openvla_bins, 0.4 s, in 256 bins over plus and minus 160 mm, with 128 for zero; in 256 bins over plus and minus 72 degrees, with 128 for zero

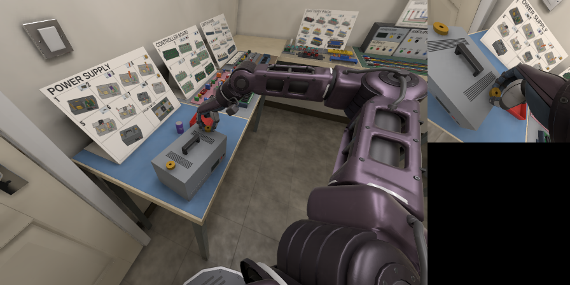R -18 -49 538, 1 70 72, -94 -24 24, 16, tips 13 25 105, 21 53 105, 5 54 106, -8 34 48, -18 34 44. Base. Head -31 46. Camera 483, 0 -70 -72

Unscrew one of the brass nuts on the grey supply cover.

127 128 128 127 79 78 6 128 128 128 128 128 128 128 128 128 128 128 128 128 128 128 128 128 128 128 128
